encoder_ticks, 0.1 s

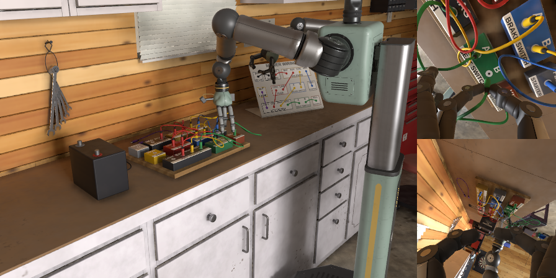R joints 101 82 -93 118 -47 22 -48, 534 -255 290, 38 66 -64, -90 9 -44, 20, tips 0 -20 128, 23 102 129, 0 18 130, -23 98 133. L joints 111 19 -124 98 -64 18 -61, 522 116 122, -5 5 -100, 67 -74 -7, 5, tips 0 13 144, 23 -80 145, 0 -10 146, -23 -78 145. Torso joints 834. Base. Camera -264 1610 658, 47 -82 -33, -87 -49 -2
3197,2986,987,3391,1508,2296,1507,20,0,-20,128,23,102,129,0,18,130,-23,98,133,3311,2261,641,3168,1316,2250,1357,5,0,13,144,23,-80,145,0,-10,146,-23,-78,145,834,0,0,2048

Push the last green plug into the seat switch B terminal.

3197,2986,987,3391,1508,2296,1507,20,0,-20,128,23,103,130,0,18,130,-23,102,130,3304,2260,639,3167,1321,2242,1356,0,0,-11,131,23,-79,145,0,24,124,-23,-77,146,834,0,0,2048
